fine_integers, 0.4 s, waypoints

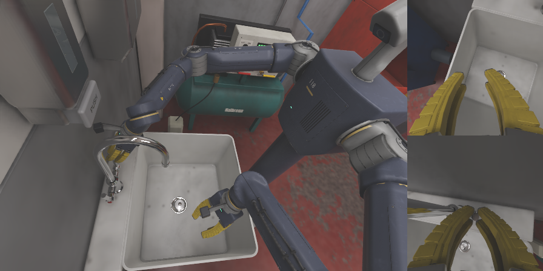R 799 -1 980, 52 11 -85, -2 -99 -14, 7. L 506 273 962, 44 15 -88, 31 -95 0, 42. Camera 645 366 1623, -26 -55 -80, -97 19 18
79941,-138,98025,-29008,816,-8147,652,50641,27313,96198,-29380,-4685,-7259,4216

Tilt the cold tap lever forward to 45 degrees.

78688,55,97762,-29009,816,-8146,704,50640,27321,96201,-29381,-4683,-7261,4058
